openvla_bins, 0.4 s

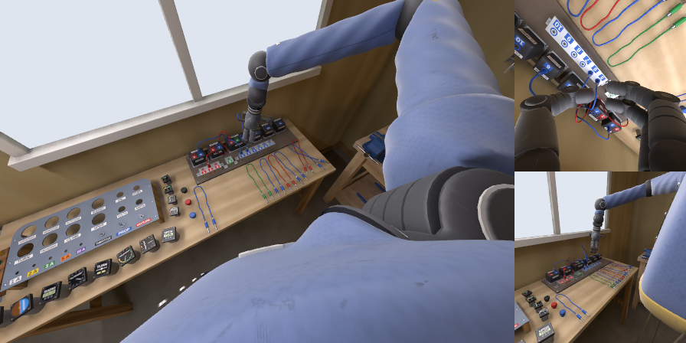R -34 -176 884, -13 47 87, -24 84 -48, 16, tips 0 -20 158, 15 18 160, -15 19 160. Base. Head -24 57. Camera 862, 0 -55 -84

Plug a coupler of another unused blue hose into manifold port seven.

92 180 73 108 157 136 26 128 128 128 128 128 128 128 128 128 128 128 128 128 128
